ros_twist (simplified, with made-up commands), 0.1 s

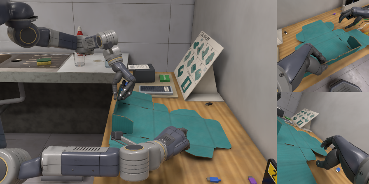R 660 -192 867, 29 55 -78, 59 54 60, 50, tips 15 14 125, 23 79 126, 6 80 126, -10 40 66, -22 39 59. L 484 44 920, -26 -42 -87, -97 11 23, 0, tips 16 -30 124, 22 -43 123, 6 -43 123, -10 -43 56, -22 -42 51. Base. Camera 550 -839 1335, 0 92 -40, 100 0 1

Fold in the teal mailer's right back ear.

right_twist: {linear: {x: 0.013, y: 0.013, z: -0.086}, angular: {x: 0.10, y: 0.00, z: 0.04}}
right_gripper: {position: 0.052}
right_thumb: {thumb_x: 0.000, thumb_y: 0.000, thumb_z: 0.000}
right_index: {index_x: 0.000, index_y: 0.000, index_z: 0.000}
right_middle: {middle_x: 0.000, middle_y: 0.000, middle_z: 0.000}
right_ring: {ring_x: 0.000, ring_y: 0.000, ring_z: 0.000}
right_little: {little_x: 0.000, little_y: 0.000, little_z: 0.000}
left_twist: {linear: {x: 0.000, y: 0.000, z: 0.000}, angular: {x: 0.00, y: 0.00, z: 0.00}}
left_gripper: {position: 0.000}
left_thumb: {thumb_x: 0.000, thumb_y: 0.000, thumb_z: 0.000}
left_index: {index_x: 0.000, index_y: 0.000, index_z: 0.000}
left_middle: {middle_x: 0.000, middle_y: 0.000, middle_z: 0.000}
left_ring: {ring_x: 0.000, ring_y: 0.000, ring_z: 0.000}
left_little: {little_x: 0.000, little_y: 0.000, little_z: 0.000}
cmd_vel: {linear: {x: 0.000, y: 0.000}, angular: {z: 0.00}}
